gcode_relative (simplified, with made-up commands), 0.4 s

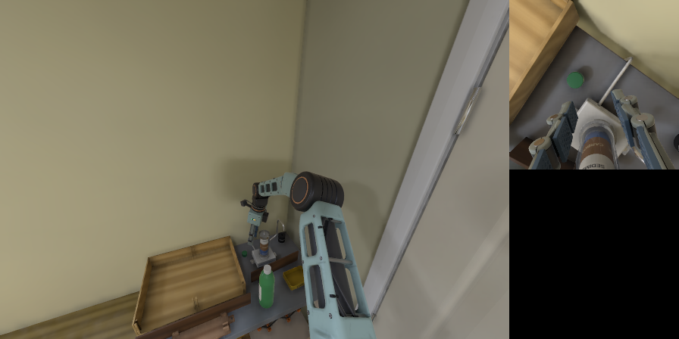R 657 29 106, 8 13 -99, 88 -47 1, 47. Base. Camera 11 120 740, 91 -14 -38, -15 -99 0

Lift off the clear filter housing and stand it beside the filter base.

G91 G1 X-4.5 Y-18.4 Z21.2 A2.2 B-1.2 C-16.6 S66.8
